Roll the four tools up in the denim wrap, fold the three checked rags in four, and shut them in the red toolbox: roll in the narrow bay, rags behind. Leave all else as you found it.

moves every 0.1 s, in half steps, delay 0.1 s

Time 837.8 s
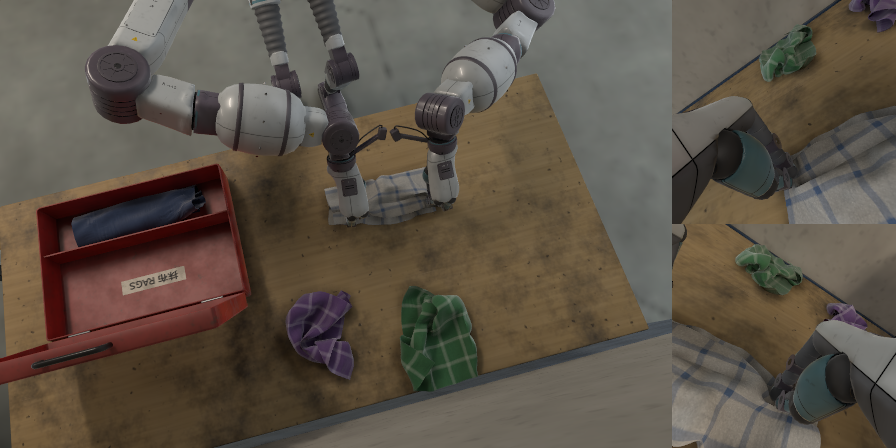C573 R505799354500600503513503401000t520555652i532562655m507560653e390711390 L555799362499600504470496595000t519448653i530439654m506440653e614771475

R499460502 L498460506
R498456503e495476507 L498456506
R499454502e500472507 L498454506
R501454503e497472508 L499454504
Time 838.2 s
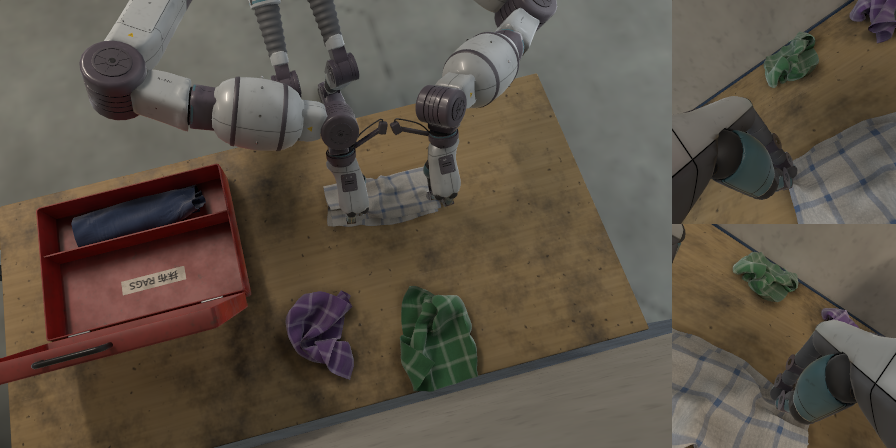C573 R505792355500600503513503401000t520555652i532562655m507560653e389708391 L554792363499600503470496595000t519448653i530439654m506440653e614768475

R501460503 L499460504t502501500i499496500m499496501
R501464503t502501500i498499499m499503500 L498466503
R499476502 L498474503
R500484500t501502499i498497498 L499484502t502491497i500506498m500501500
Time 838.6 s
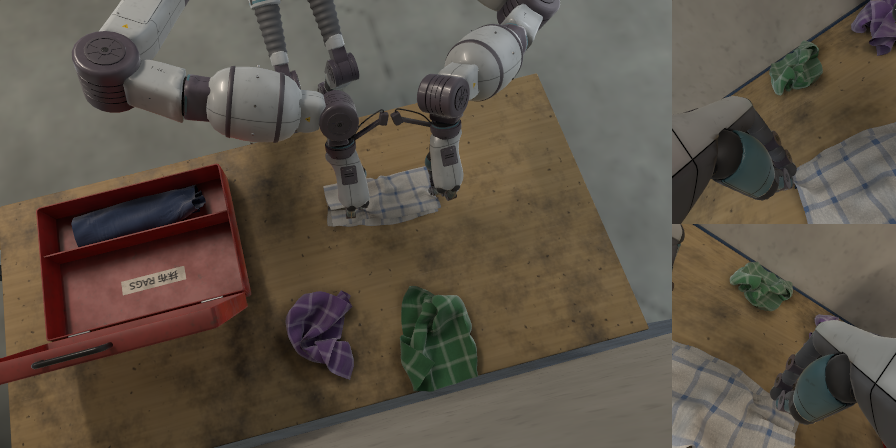C573 R505783355500600503513503401000t520555652i532563655m506560654e388703392 L554784363499600503470497595000t519448653i530436655m506437654e614765473

Rt502507497i499493497m500500499 L500494500m501502499
Rt502506497i499493497m499500500 Lt502496499i500504499m501501500
Rt502505498i500494498 Lt501500500i500501500m500499500
Rt501499500i500499500m500502502
